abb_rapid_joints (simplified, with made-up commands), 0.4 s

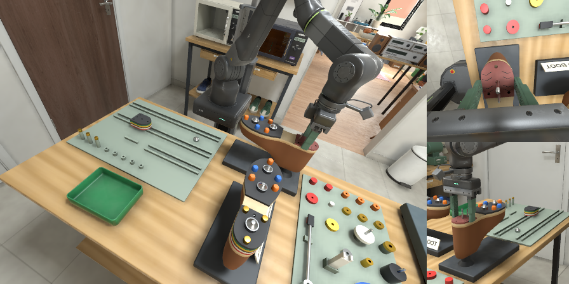R joints -56 36 71 0 73 -34, 419 412 189, 0 -1 -100, 100 0 0, 57. Torso joints 412. Base. Camera 982 286 541, -72 -22 -66, -42 89 15
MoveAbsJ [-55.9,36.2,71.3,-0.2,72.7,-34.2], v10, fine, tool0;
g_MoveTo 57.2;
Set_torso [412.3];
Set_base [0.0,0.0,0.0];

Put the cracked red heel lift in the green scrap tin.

MoveAbsJ [-55.8,34.6,68.7,-0.1,76.8,-34.3], v80, fine, tool0;
g_MoveTo 47.4;
Set_base [0.0,0.1,0.0];
